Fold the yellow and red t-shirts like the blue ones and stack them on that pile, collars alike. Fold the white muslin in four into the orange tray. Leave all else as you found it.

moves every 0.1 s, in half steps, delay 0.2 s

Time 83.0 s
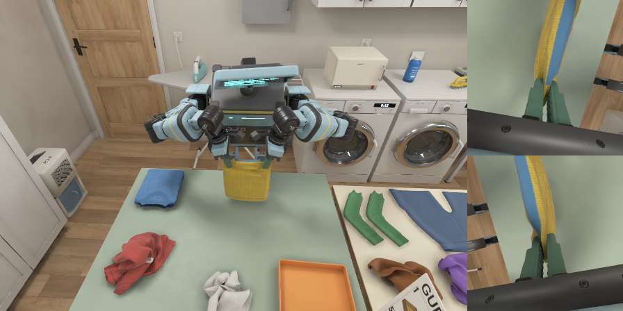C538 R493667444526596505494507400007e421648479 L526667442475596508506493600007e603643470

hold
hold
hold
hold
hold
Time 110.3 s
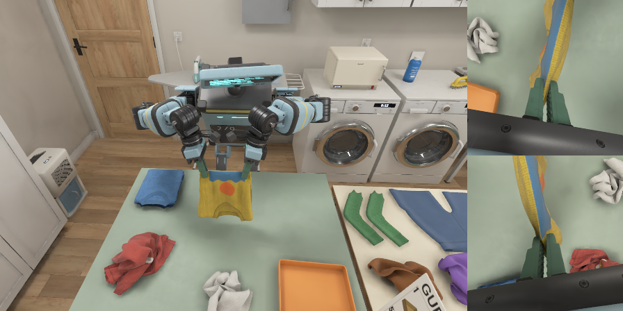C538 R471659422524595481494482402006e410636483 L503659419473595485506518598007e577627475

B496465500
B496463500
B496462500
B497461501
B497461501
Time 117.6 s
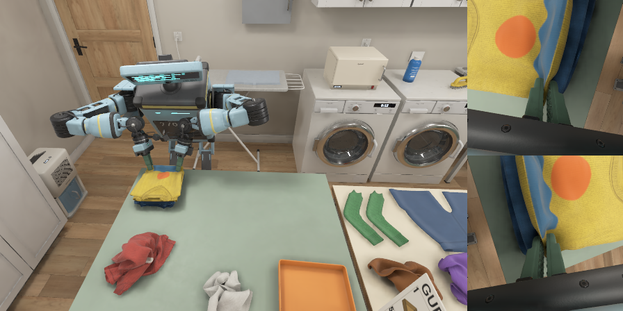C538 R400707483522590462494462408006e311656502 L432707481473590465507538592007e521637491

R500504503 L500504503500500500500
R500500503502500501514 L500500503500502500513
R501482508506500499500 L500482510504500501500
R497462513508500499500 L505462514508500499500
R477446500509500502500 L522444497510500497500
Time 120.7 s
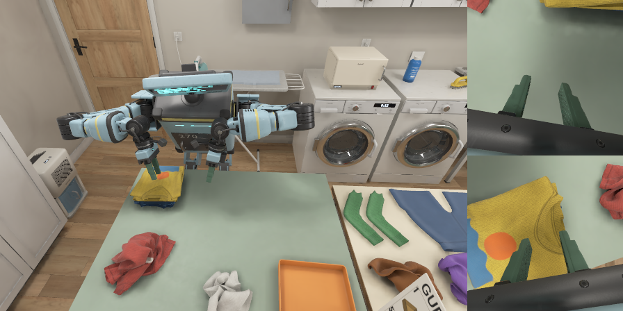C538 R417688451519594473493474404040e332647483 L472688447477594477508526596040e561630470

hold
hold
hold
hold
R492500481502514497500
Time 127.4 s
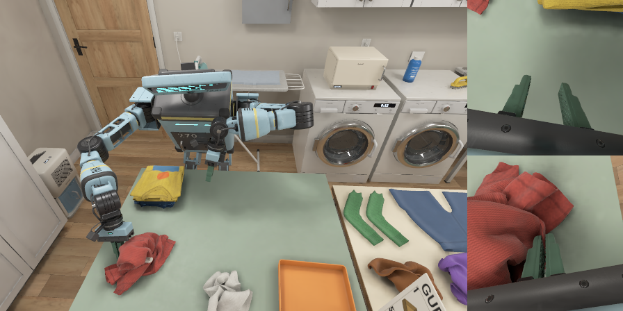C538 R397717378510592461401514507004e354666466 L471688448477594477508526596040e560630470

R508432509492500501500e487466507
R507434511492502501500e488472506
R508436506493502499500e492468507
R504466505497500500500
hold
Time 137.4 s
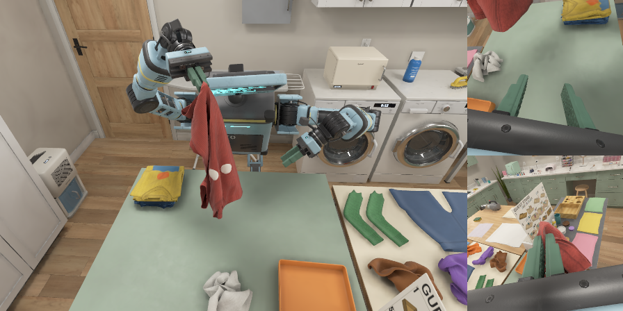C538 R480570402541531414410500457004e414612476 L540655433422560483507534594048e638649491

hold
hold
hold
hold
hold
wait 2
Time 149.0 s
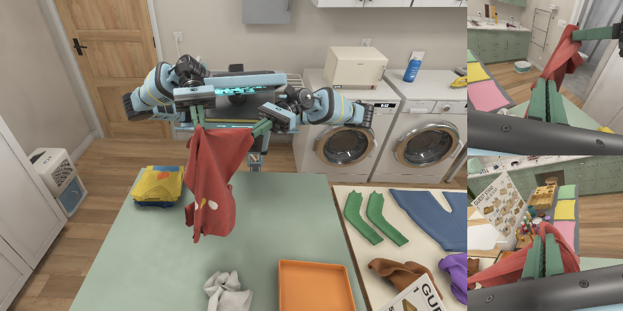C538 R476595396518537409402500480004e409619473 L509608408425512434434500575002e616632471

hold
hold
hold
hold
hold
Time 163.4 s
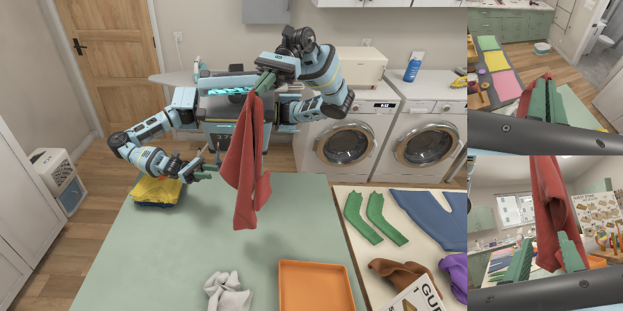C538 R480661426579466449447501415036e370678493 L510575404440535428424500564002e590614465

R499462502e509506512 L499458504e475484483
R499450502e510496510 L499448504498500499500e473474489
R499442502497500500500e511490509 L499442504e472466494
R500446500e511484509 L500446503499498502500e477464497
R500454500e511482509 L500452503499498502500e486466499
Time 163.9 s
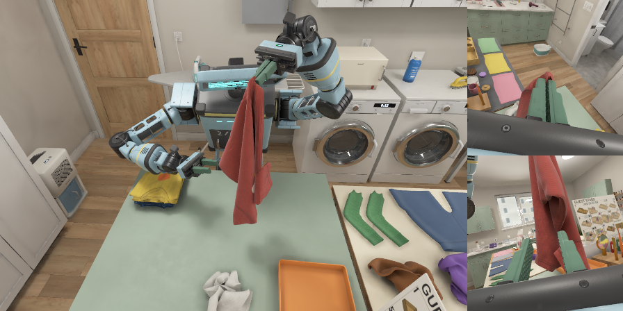C538 R480653427580466450447501415036e372680495 L510567406440535429424501565002e585611462

R502460501e513484510 L502458501e487468500
R502460501e514486511 L502458501e489466501
R500458500e516486512 L500458500e488464503
R500458500e513476513 L499458502e486464505
R500462500e507458511 L498462499e488468503
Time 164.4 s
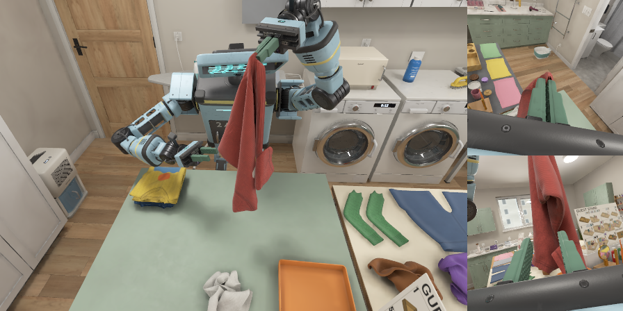C538 R480639427580466450447500415036e375675498 L510554406440534428423501564002e580601462

R500468500e501446511 L501468496e488472503
R501480498503500500500e500444513 L499482492e489480501
R500498497e504472511 L499500489503500500500e488498496
R498506496e504498505 L500508490e489506494
R500508497e502510501
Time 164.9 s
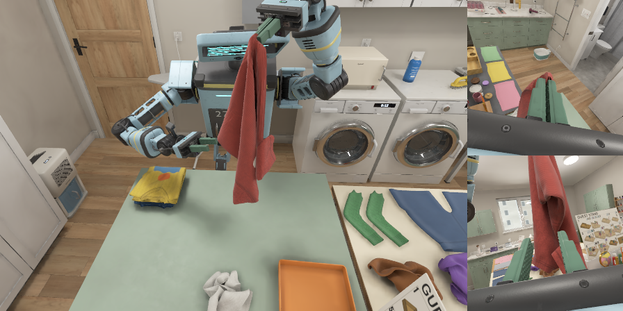C538 R480630427580466450447500415036e377664501 L510545406440534428424501564002e577593463

R500494500500500500500e501504498 L499494502
Re500498500
hold
hold
hold
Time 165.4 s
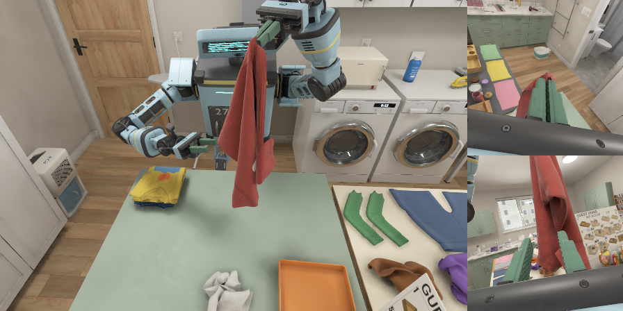C538 R480631426579466449447501415036e377664502 L510546404440535429424500565002e576594462

hold
hold
hold
hold
hold
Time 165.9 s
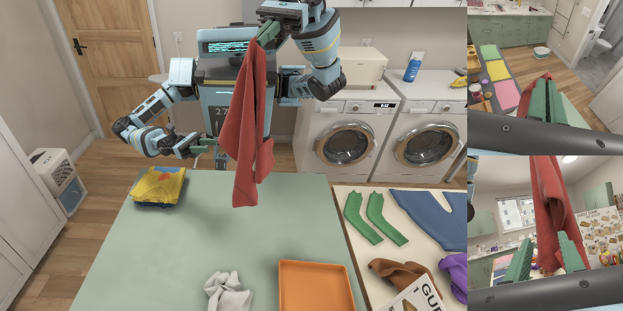C538 R480631426580467449447501415036e377664502 L510546404440535429424500565002e576594462

hold
hold
hold
hold
R500500500
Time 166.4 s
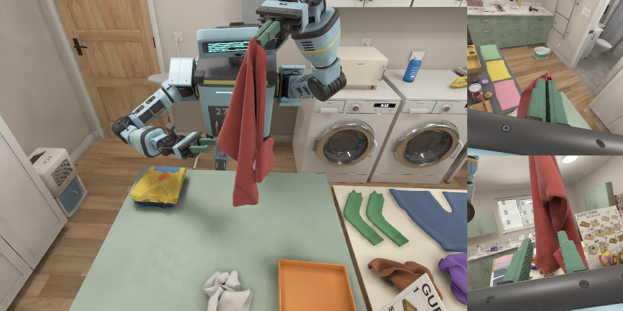C538 R480631426580467449447501415036e377664502 L510546404440535428424500565002e576594462

hold
hold
hold
hold
hold
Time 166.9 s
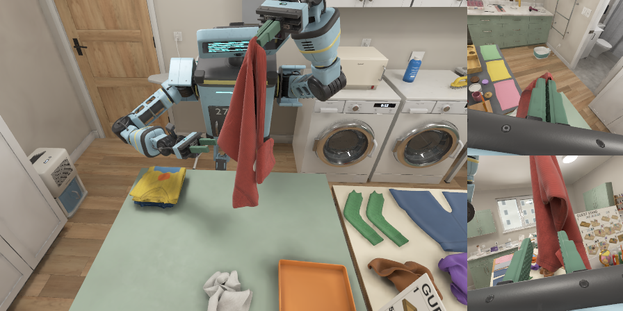C538 R480631426580466449447501415036e377664502 L510546404440535428424500565002e576594462

hold
hold
hold
hold
hold
hold
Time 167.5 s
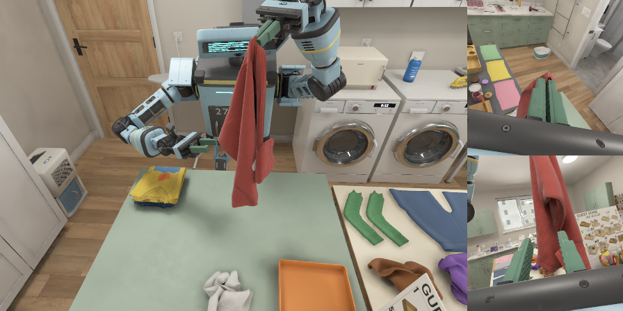C538 R480631426580466449447501415036e377664502 L510546404440535428424500565002e576594462

hold
hold
hold
hold
hold
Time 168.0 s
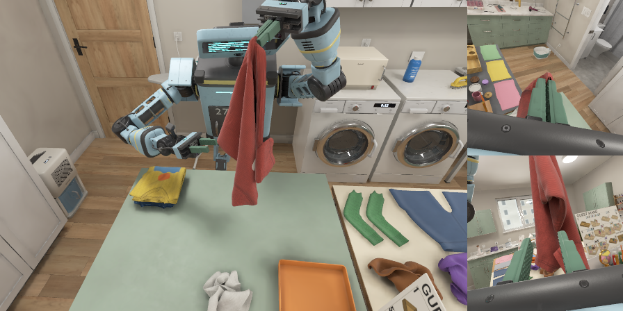C538 R480631426580466449447501415036e377664502 L510546404440535428424500565002e576594462

hold
R512492491495498494497
R523484483491496488500
R528480476491494485500
R527480475491494485500
R526482477491494485500
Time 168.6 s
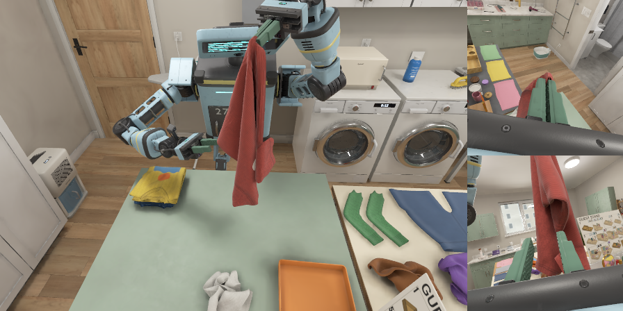C538 R482629425579461452448501415033e380664498 L510545404440535428424500565002e576594462

R527482478491494485500
R527480478489494484500
R526482480490496487500
R515490487493498492500
hold
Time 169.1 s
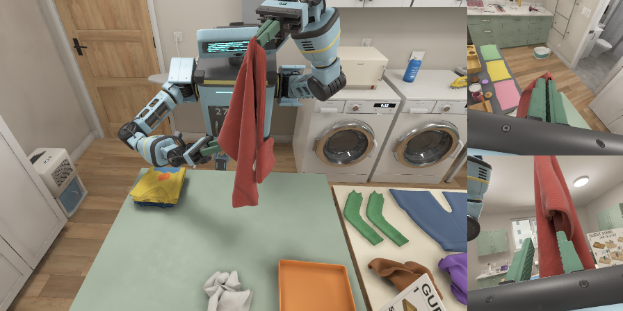C538 R490624418575447460453500412033e389663488 L510546404440535428424500565002e576594462

hold
hold
hold
hold
hold
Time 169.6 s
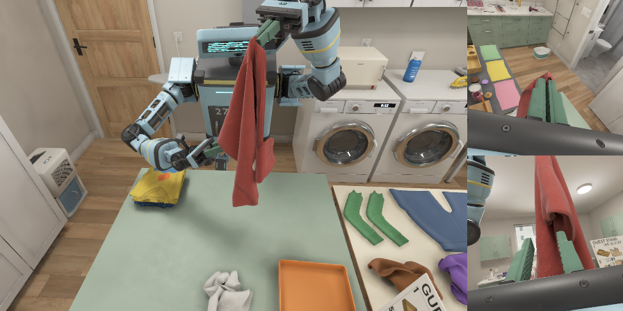C538 R492623417573443462454499411033e393664486 L510545404440535428424500565002e576594462

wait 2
R504492495
R509482489
R510478487
R511480489501500498497
R511480489
R509478489
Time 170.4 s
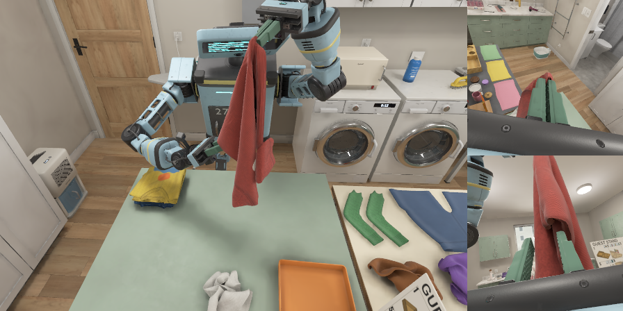C538 R493620415573443463454499411033e394662484 L510546404440535428424500565002e576594462

R511476493
R514476495
R512476497
R514476498
R519482502
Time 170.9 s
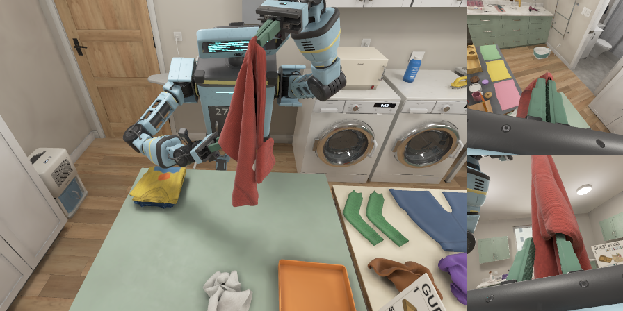C538 R496614413573443462454500411030e397661481 L510546404440535428424500565002e576594462

R523490503e516500489
R525496504
R525496504
R515498504
hold
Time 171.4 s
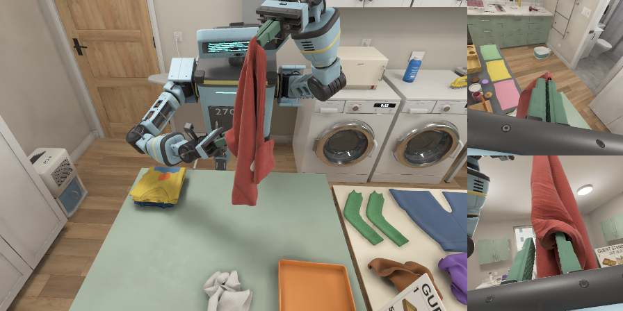C538 R501610413573443462454500411030e402661478 L510546404440535428424500565002e576594462

hold
hold
hold
hold
hold
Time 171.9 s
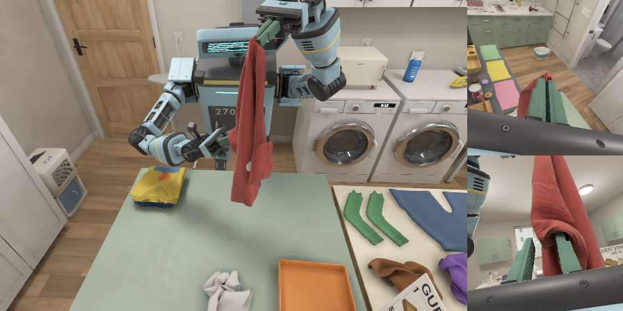C538 R503609413573443462454500411030e403662478 L510545404440535428424500565002e576594462

hold
hold
hold
hold
hold
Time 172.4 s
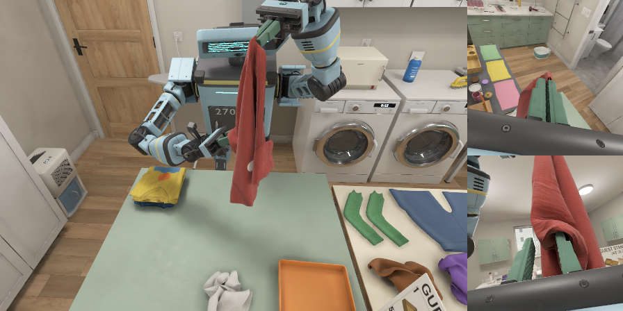C538 R503609413573443462454500411030e403662478 L510546404440535428424500565002e576594462

hold
hold
hold
hold
hold
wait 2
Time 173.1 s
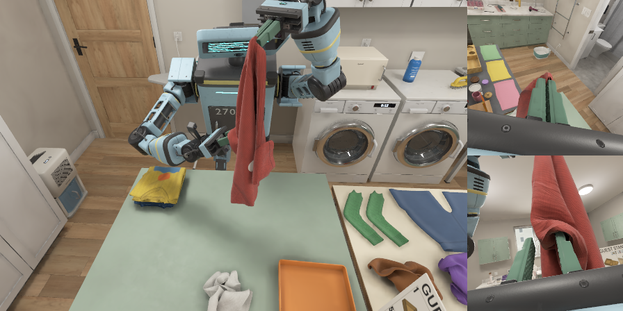C538 R503609413573443462454500411030e403662478 L510546404440535428424500565002e576594462

hold
hold
hold
hold
hold
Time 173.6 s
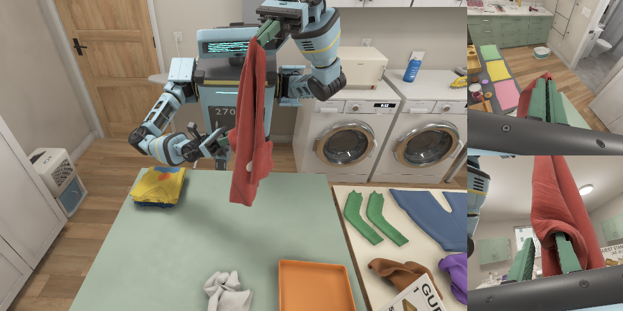C538 R503609413573443462454500411030e403662478 L510546404440535428424500565002e576594462

hold
R501502508
R502502517500500500503
R501504521
R501504521
R503504520
R503502520
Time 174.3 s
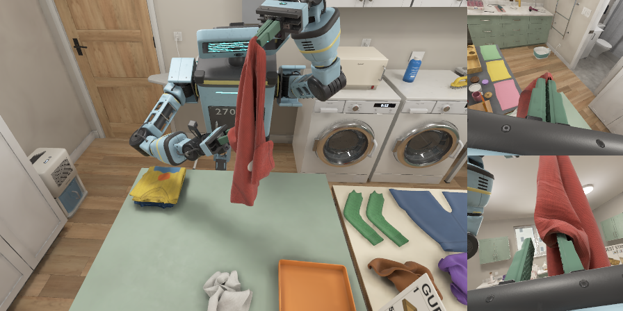C538 R504610417573443462454500411033e403665479 L510546404440535428424500565002e576594462

R501502521
R501502521
hold
hold
R500502500
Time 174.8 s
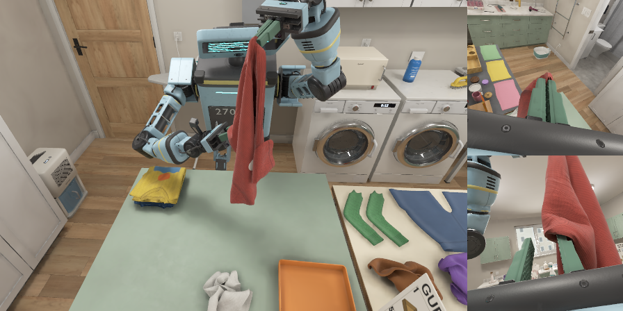C538 R504611422573443463454500411033e404670482 L510546404440535428424500565002e576594462

R500502500
hold
hold
hold
hold
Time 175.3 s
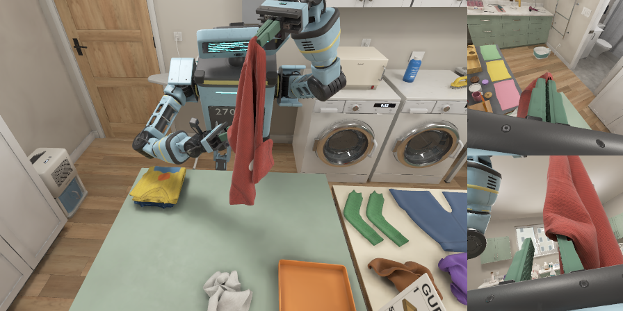C538 R504611422573443463454500411033e404671483 L510546404440535428424500565002e576594462

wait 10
R499498494500500500491
R500498490500500500481
R499498489
R497498490500500500493
R499496489
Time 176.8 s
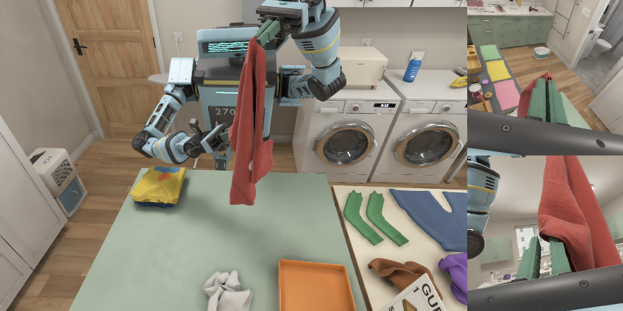C538 R504611421573443462454500411014e404670482 L510545404440535428424500565002e576594462

R499498489
hold
hold
R500500500
R500500500500500500495
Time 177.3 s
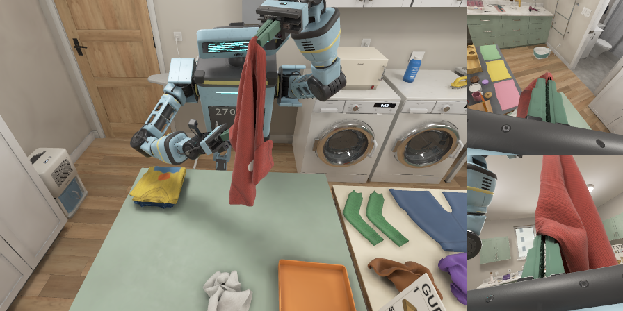C538 R504610419573443462454500411004e403667481 L510546404440535428424500565002e576594462

hold
R500500497
hold
hold
hold
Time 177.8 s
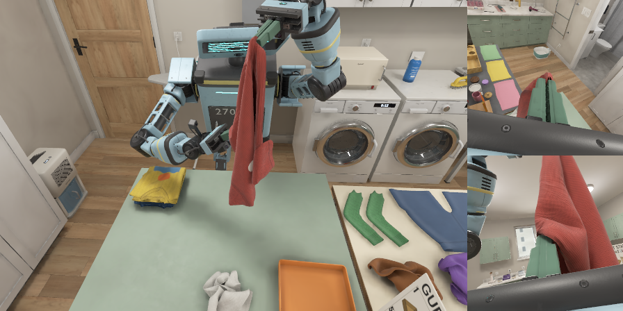C538 R503610418573443462454500411000e403667480 L510546404440535428424500565002e576594462

hold
hold
hold
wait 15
R480518510500500500512
R460536519500500500524
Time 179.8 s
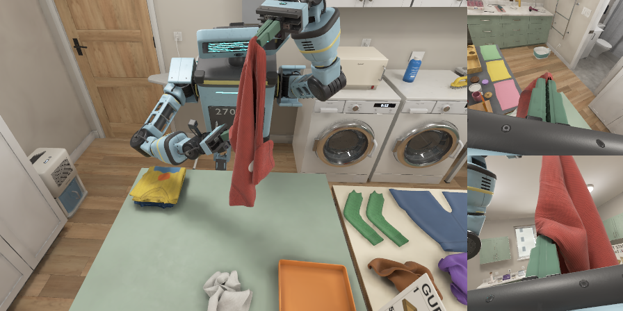C538 R503610418573443462454500411000e403667480 L510546404440535428424500565002e576594462

R450544522
R451542520500500500518
R453544522
R457540520
R473526512
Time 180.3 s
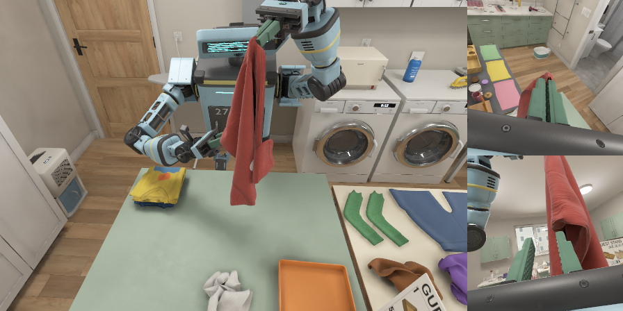C538 R494619422573443462454500411036e393668488 L510545404440535429424500565002e576594462

hold
R500500500
hold
hold
hold
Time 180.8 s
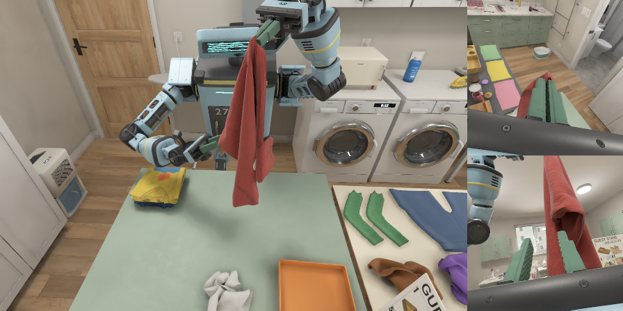C538 R488624425573443462454500411036e387668492 L510545404440535428424500565002e576594462

R498502496500502503500
R497506488502504507500e491488498
R492510478503510512500e490484500
R486514472504514518500
R481518465506516522500
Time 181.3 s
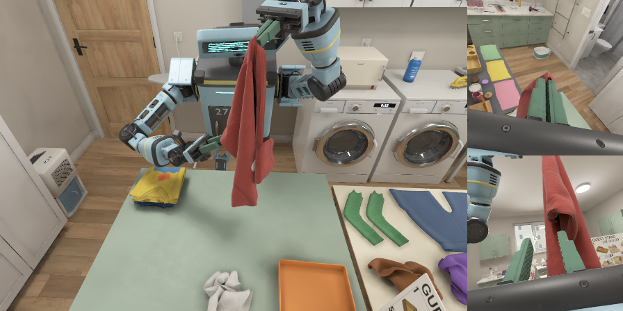C538 R487625424574445461452500412036e387666492 L510546404440535428424500565002e576594462

R477524462509518527500
R472528458510520530500e481484508
R465534457510520536500
R458538460511518541500
R451540465513518543500e479480514
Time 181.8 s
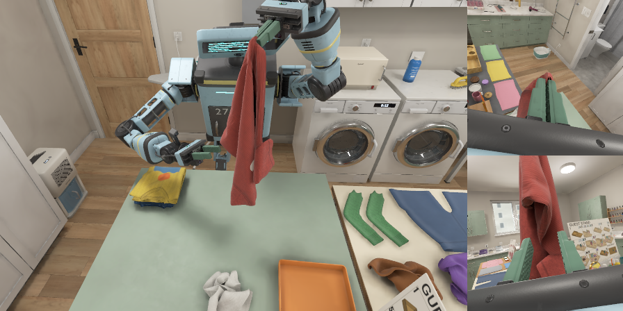C538 R482630414576464447440492420036e383663494 L510546404440535428424500565002e576594462

R446542471513516545500e481484515
R442546480515510547500e479482517
R439542491516506548500e477476517
R436542501516504548500e477474517
R435540513516500548500e477474520
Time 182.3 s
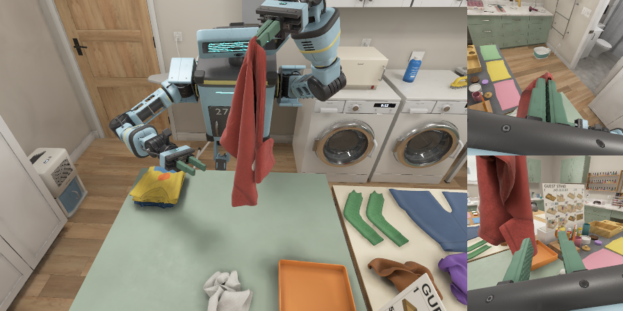C538 R469641406575502434436475427036e377657498 L510546404440535428424500565002e576594462

R433536524517494546500e478476521
R434532533517490543500e480476520
R439530539518486542500e481478518
R443522544516484538500e484478518
R445514548516482532500e485480519
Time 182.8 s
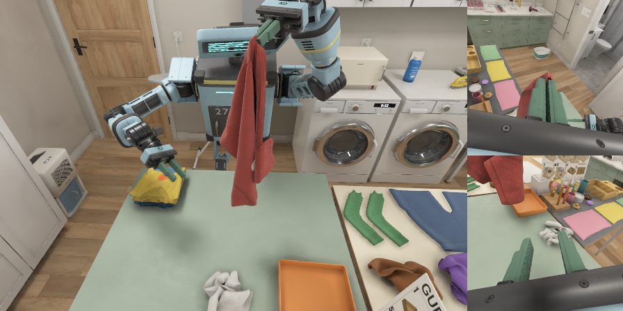C538 R452651410567542439453461421036e371651503 L510546404440535428424500565002e576594462

R450512552515482529500e487482517
R456508550513482525500e489484514
R463504545513482520500e490486513
R467502540511484516500e491488511
R474500533507488513500
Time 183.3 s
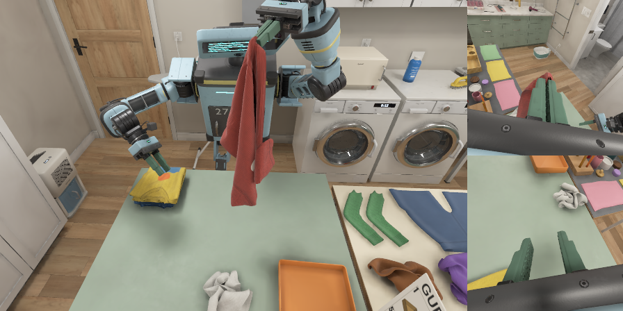C538 R437655423559568456479461410036e366646508 L510546404440535428424500565002e576594462

R480500525507490511500
R488498516505492506500
R495500506
hold
hold
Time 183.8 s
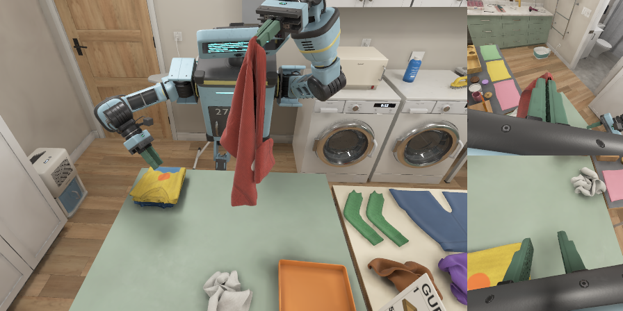C538 R431655431556577468493466406036e365643510 L510545404440535428424500565002e576594462

L499508514496512495500
L498516526492524491500
L497520530491530488500
L495520529491530488500
L494520531491530488500
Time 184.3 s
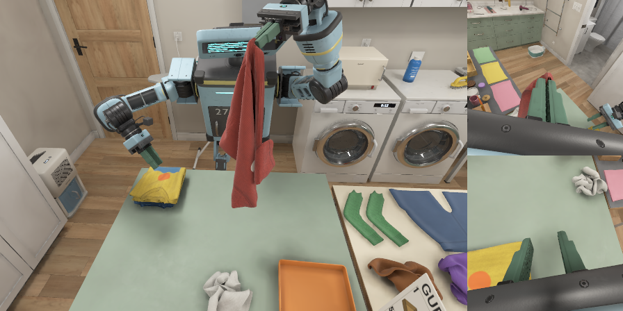C538 R431655431555577468494466406036e365643510 L509548408433535434431506573002e577596461

L493522532491530488500
L496522532491530488500
L497520530490530490500
L495520529490530490500
L494520531491530488500
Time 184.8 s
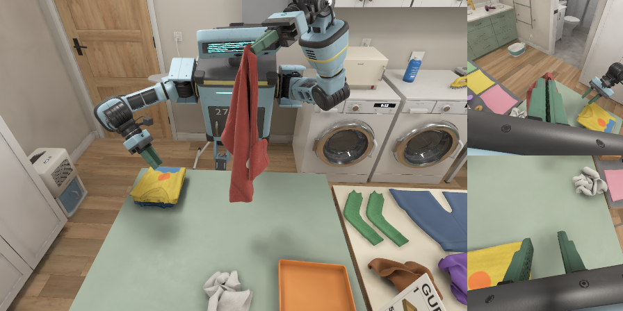C538 R431655431555577468494466406036e365643510 L508553416422538451455519587002e580602459

L493520532491530488500
L494520531491530488500
L497520530491530488500
L496520532491530488500
L494520531490528487500
